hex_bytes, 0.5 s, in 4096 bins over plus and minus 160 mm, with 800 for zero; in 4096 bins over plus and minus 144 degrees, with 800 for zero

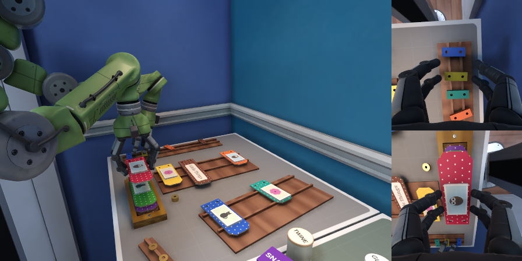R -178 289 599, 0 100 0, -93 0 -36, 53, tips 18 -35 147, 18 34 147, -18 34 146, -18 -35 147. L -240 338 871, -33 94 -9, -28 0 96, 63, tips 18 40 147, 18 -39 147, -18 -39 146, -18 40 146. Base. Camera 386, -2 31 95, 100 5 0

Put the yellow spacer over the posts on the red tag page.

7FE8028CB800800800B258008008008008008008008008008008008007B07F38DD8008008007D7800800800800800800800800800800800800800800800
